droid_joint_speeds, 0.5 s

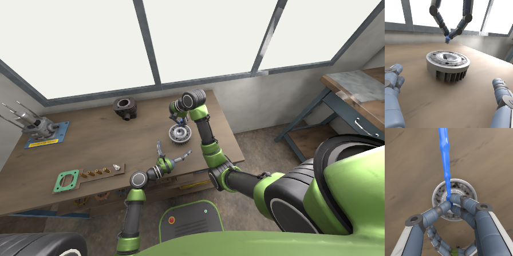R joints -15 20 115 27 -97 145, 559 -43 114, 12 2 -99, -49 -87 -8, 0, tips 0 -5 142, 12 10 146, -12 10 146. L joints -11 -25 118 79 -60 15, 455 6 45, 85 -49 -18, -50 -87 0, 126, tips 0 89 136, 12 -88 138, -12 -88 137. Torso joints 515. Base. Camera 103 -15 709, 56 -12 -82, -22 -98 0

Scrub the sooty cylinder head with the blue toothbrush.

[-0.02, -0.02, 0.00, -0.09, 0.00, -0.04, 1.00, 0.000, 0.000, 0.000, 0.000, 0.000, 0.000, 0.000, 0.000, 0.000, 0.00, 0.00, 0.00, 0.00, 0.00, 0.00, 0.00, 0.000, 0.000, 0.000, 0.000, 0.000, 0.000, 0.000, 0.000, 0.000, 0.000, 0.000, 0.000, 0.000]
